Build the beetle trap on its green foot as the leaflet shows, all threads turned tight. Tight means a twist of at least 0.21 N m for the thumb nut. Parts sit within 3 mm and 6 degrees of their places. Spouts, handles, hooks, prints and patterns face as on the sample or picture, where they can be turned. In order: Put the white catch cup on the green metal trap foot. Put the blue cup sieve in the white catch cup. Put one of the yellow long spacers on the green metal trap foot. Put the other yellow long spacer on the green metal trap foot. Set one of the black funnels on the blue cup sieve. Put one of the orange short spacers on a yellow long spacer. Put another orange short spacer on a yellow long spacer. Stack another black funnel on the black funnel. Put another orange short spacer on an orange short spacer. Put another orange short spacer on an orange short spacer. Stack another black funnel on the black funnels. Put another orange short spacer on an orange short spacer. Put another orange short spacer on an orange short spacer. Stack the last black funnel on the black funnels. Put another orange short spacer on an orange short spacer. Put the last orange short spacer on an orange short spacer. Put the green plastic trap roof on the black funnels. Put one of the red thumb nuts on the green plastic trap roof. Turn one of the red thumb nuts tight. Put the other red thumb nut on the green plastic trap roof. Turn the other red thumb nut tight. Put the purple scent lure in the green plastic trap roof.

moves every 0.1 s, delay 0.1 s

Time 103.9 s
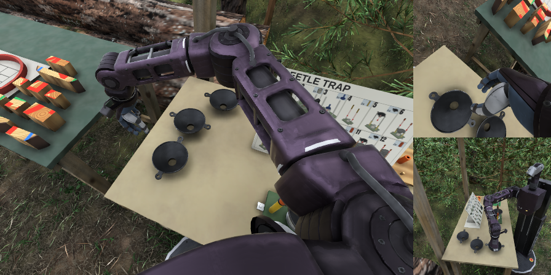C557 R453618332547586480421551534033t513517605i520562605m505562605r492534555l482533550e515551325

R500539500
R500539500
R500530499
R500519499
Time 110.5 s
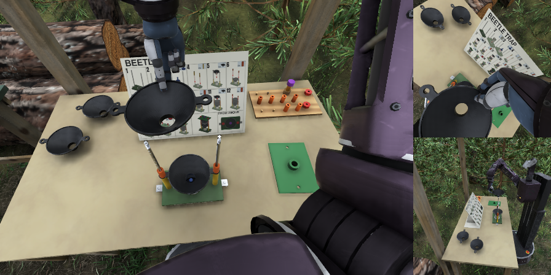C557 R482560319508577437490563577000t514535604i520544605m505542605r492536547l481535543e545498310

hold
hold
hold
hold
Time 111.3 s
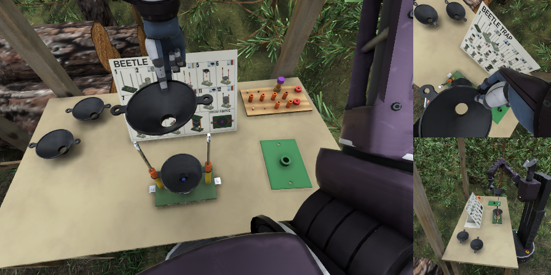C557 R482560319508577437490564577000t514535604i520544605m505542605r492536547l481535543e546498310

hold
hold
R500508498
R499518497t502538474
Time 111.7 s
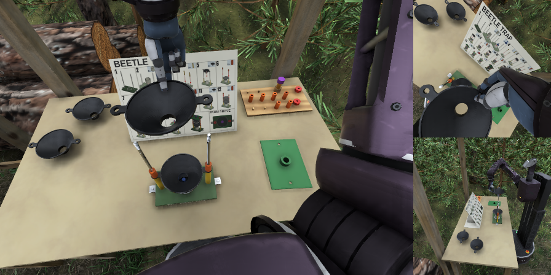C557 R482561319508577437490563577000t514535604i520544605m505542605r492536547l481535543e546498310

R499534496
R499543497
R500540497e495512509
R500528498e495507506
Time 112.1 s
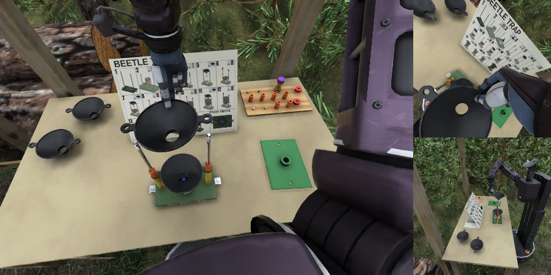C557 R482576318508577437490564576000t513535604i520543605m505542605r492536547l481535543e544503314

R499514498
hold
hold
hold
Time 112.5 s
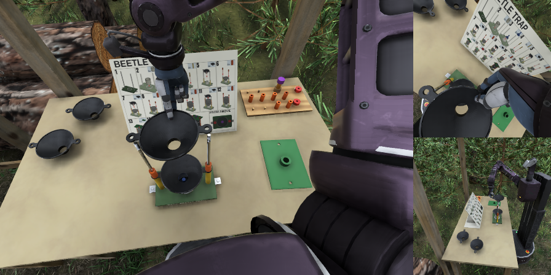C557 R482580318508577437490564577000t513535604i520543605m505542605r492536547l481535543e543504315

R500500498
R500500497500498500500
R501500497500497500500
R501500498500497500500
R500500498500498500500
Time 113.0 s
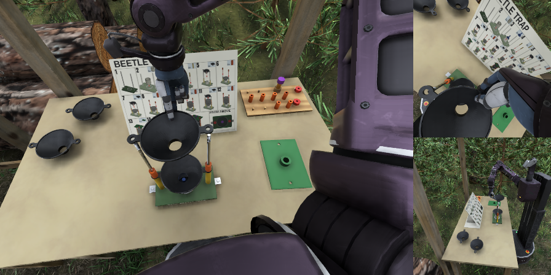C557 R483580317510577437488564576000t513535604i520543605m505542605r492536547l481535543e543505315

hold
hold
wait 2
R500501499
R499502500
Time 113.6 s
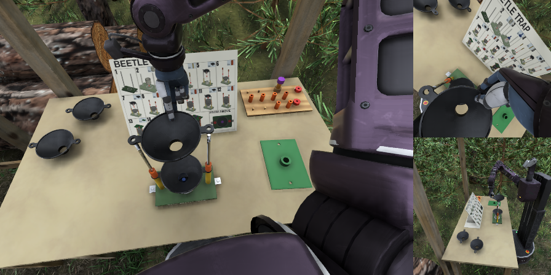C557 R483580317511577437487564576000t513535604i520543605m505542605r492536547l481535543e543505315

R499504500
R499506499e501507504
R499507498e503510506
R500508499e503511506
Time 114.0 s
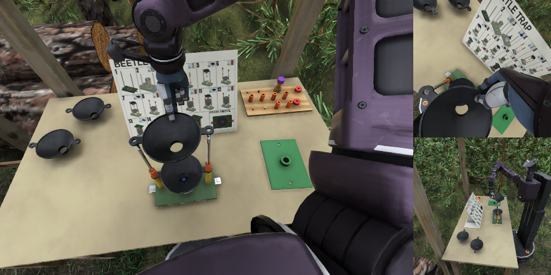C557 R483582317511577437487564576000t513535604i520543605m505542605r492536547l481535543e544507317

R500508499
R499509499
R499508499
R499508499
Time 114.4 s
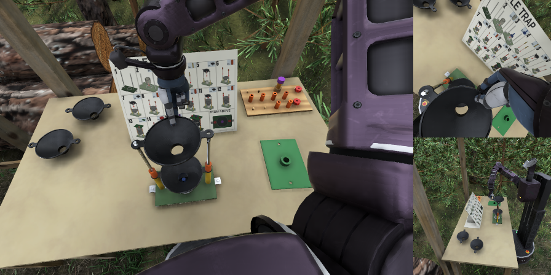C557 R483586317511577437487564576000t513535604i520543605m505542605r492536547l481535543e543509318

hold
R499502499
hold
hold
hold
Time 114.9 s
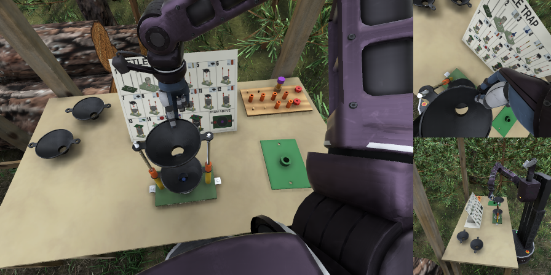C557 R483587317511577437487564576000t513535604i520543605m505542605r492536547l481535543e543510319

hold
R500501499500499502500
R499502499500499505500t502538474m498481487e511508504
R499504498500500505500
R500506498500500504500e510512505
R500508498500500503500
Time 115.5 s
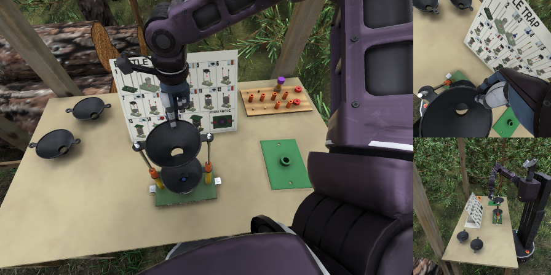C557 R483589317507578437484563576000t513535604i520543605m505542605r492536547l481535543e546513320

R500508499500500503500
R500508499
R500508499
hold
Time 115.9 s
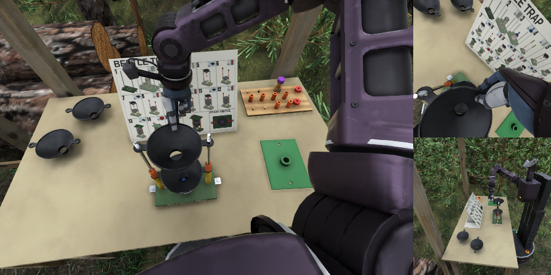C557 R483592317504578437481562576000t513535604i520543605m505542605r492536547l481535543e548516321

hold
R500500500
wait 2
R500508499
R500519499e499516507
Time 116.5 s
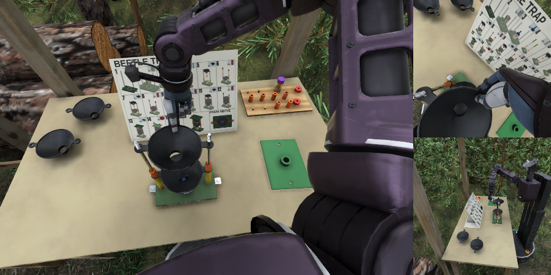C557 R483593317504578437481562576000t513535604i520543605m505542605r492536547l481535543e548517322

R500535500e497527511
R502547502i494479487m498479485e497537513
R503558502t508544470i495483489e495542513
R503563503t509556467i498492494m499491493
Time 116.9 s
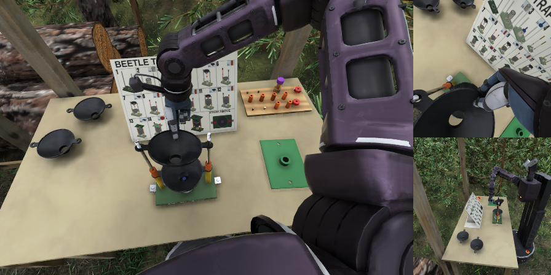C557 R482603318504577437481563576003t511512606i516528597m504528596r492536547l481535543e546528328

R498494508500500500500i501501501m500500501e501493498
Rt508583471m500503503
R496476504502500501500t508559469i500498499m500498498e504478494
Rt507555468i498495497m499495496
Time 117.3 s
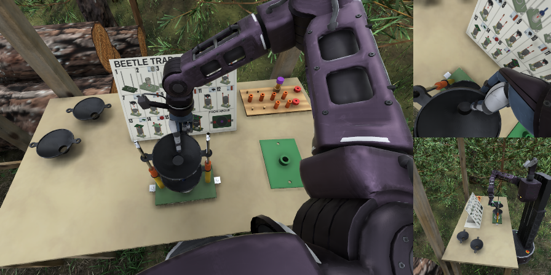C557 R483612316505576435482565574000t514522606i517531599m504530598r492536547l481535543e546530327

Ri498490493m499490491
Rt505543471i496482489m498482486
R495493505
R495493503
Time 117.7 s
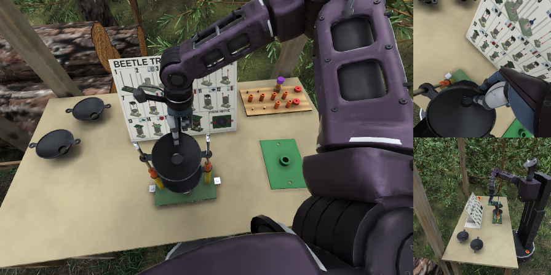C557 R483605316505577436481563575000t515532604i519541604m505540605r492536547l481535543e546526326

R496494501
R497494499
R497494498
R497494498
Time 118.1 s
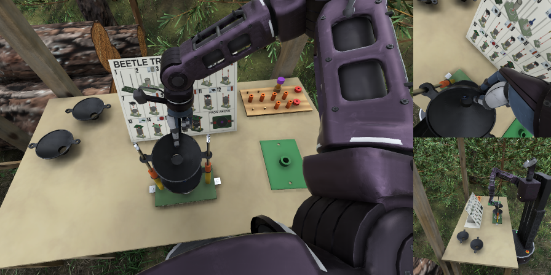C558 R483605315505577437481563576000t515532604i519542605m505541605r492536547l481535543e546526325

R497494498
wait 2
R497496498500501501500
R498498497i495480488m498479485
R498500496501502500500
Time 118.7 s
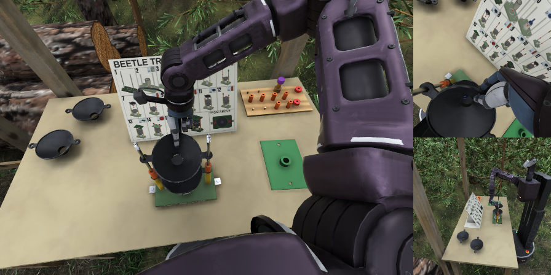C558 R483605315504578437481562576000t515533604i519542605m505541605r492536547l481535543e547526324

R499502496501503500500
R500504497501503500500
R501506497501503500500
R501505497502502500500
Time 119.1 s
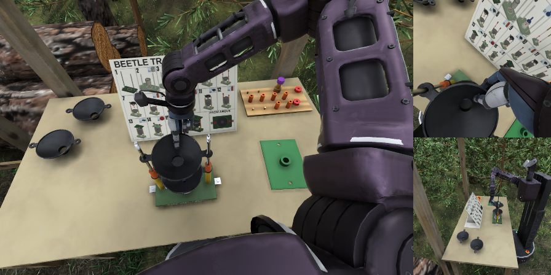C557 R483606314502579438484561577000t516533604i519542605m505540604r492536547l481535543e547526325

R501504497502502499500m498481486
hold
hold
hold
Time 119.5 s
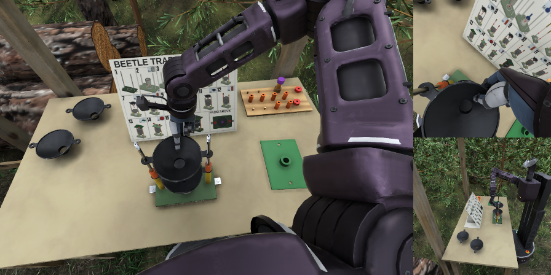C557 R484608314501580440486560579000t516533604i519542605m505540604r492536547l481535543e547526325

R499505498
R499511498e500511503
R499516498e502519505
R499518499t504540472i494479487m498482487
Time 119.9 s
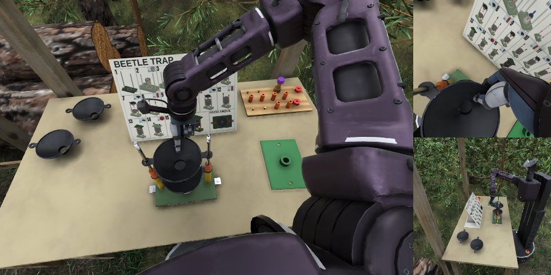C557 R484612314501580440485560579000t516533604i519542605m505540604r492536547l481535543e546530326

R499520498
R499520498
R500518498
R500516498
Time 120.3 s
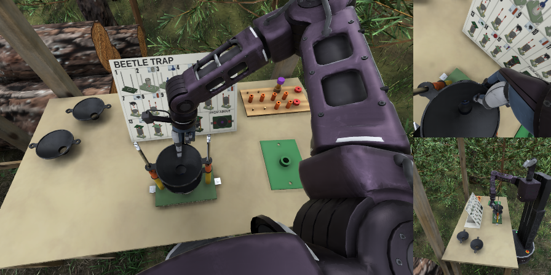C557 R484620314501580440486560579000t516533604i520542605m505540604r492536547l481535543e545536327

R499513498
R499510499e500511501
R499505499
hold
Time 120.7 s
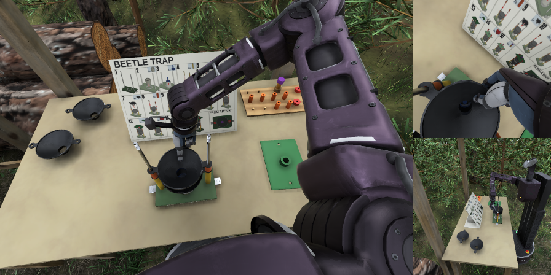C557 R484624314501580440486560579000t516533604i520542605m505540604r492536547l481535543e545539328

hold
Rt502532481i495484491m498486491
Rt500512495i498494497m500495497
R500500499t500499500i500501500m500501500
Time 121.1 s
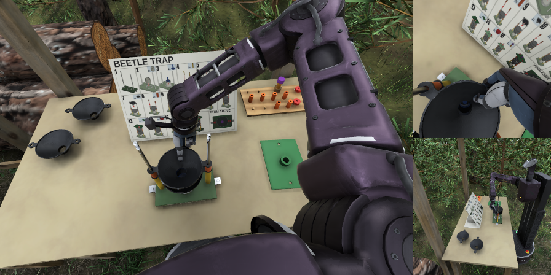C557 R484624314501580440486560579000t516533604i520542605m506541604r492536547l481535543e545539328

Rt500497500i500503500m499503500
Rt500496500i500505500m499504500
Rt498484500i501516500m500520500r500500501l501498502
Rt497478499i500521500m500523500r500499505l500499502
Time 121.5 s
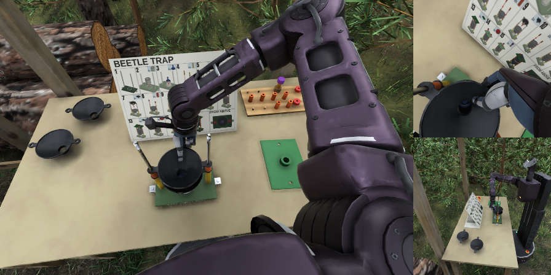C557 R484624314501580440486560579008t516527605i520549605m505547605r492536547l481535543e545539328

Rt497484499i500518500l501498505
Rt498493500m500511500r500499503l500499503
R499500499m500508501r500500502
Rr500500502l500500501
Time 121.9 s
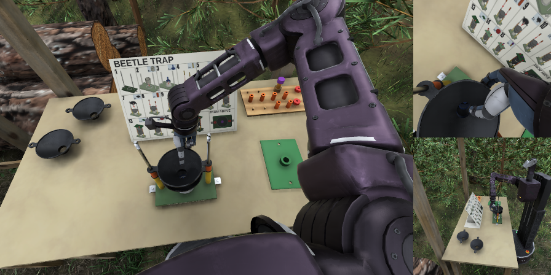C557 R484624314501580440486560579040t513511604i520565605m505563604r492534552l482533547e545539328

Ri500502500m500508501r500500502l501500501
Ri500502501r500500502l501500501
Rm501509502r500500502l500500501
Ri500502501l500500502
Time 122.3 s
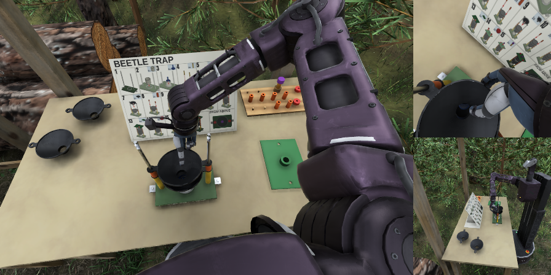C557 R484624313501580440486560579041t513512605i520566606m505564605r492534554l482533548e545540328

R499498504m501509501r500499501
R498495507m501509501
R498491510
R497488513m501511501
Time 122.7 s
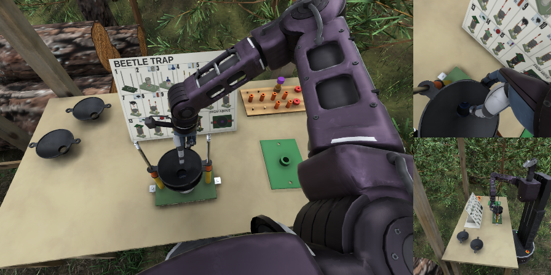C557 R484622315501580440486560579044t513512605i520567606m506569606r492534555l482533550e545539328

R498487513m500502500
R500485512i500499499m499495499
R507484515502503501500m499493499
R516486521504508502500
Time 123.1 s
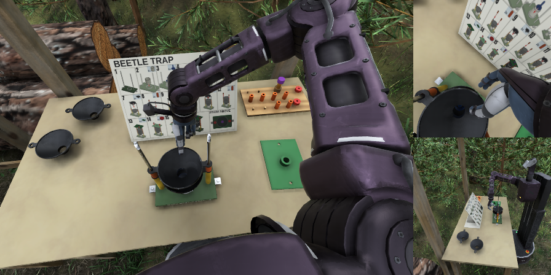C557 R484616321500580440487559580043t513512605i520567605m505569605r492534555l482533550e548536327

R532496527507517504500e544503491
R547507529509524505500e557514486
R556513530511529506500e566523479
R559514531513530506500e563524473
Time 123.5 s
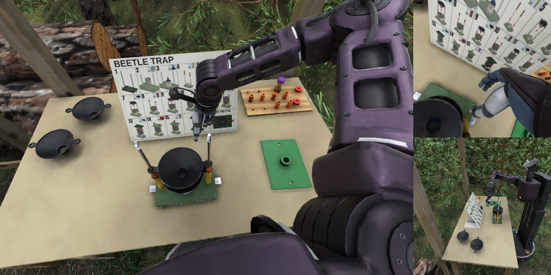C557 R500618333478586453508549587042t513512605i520567605m505567605r492534555l482533550e569540321

R559515532513531506500
R558515531513531506500
R557516531513530505500
R557516532513530504500
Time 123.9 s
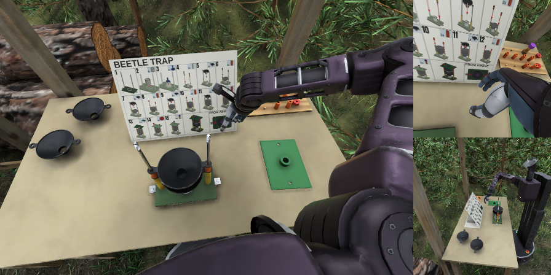C557 R523625347457589483541536584042t513512605i520567605m505567605r492534555l482533550e588549309

R557515532513530501500
R556515532513530497500
R555515532513531494500
R554515533513531493500
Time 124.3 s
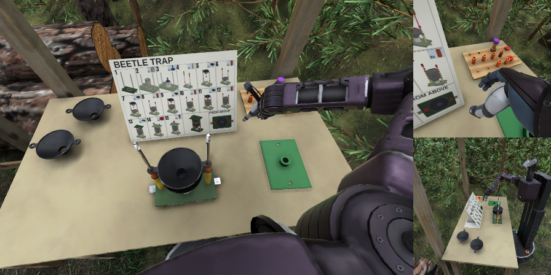C557 R546631361459589517573521564042t513512605i520567605m505567605r492534555l482533550e594553304

R554515534513531493500
R553516533513531494500
R549515531513529494500
R543513528511526494500
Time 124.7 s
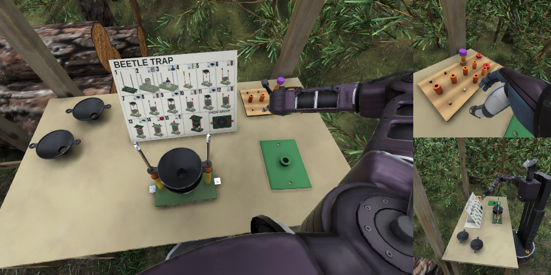C557 R569637375480586546595506531042t513512605i520567605m505567605r492534555l482533550e590558307

R531509521508519496500
R519506513505512497500e490515506
R508503506503506499500e496511501
hold
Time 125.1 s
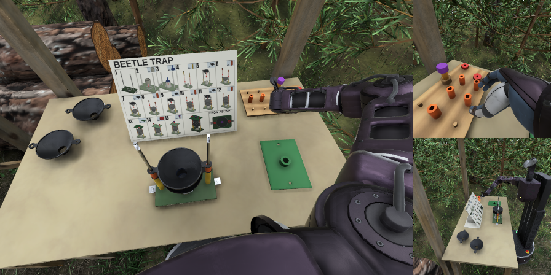C557 R579640382493583556599500512042t513512605i520567605m505567605r492534555l482533550e586563309

hold
hold
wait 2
R498499500
hold
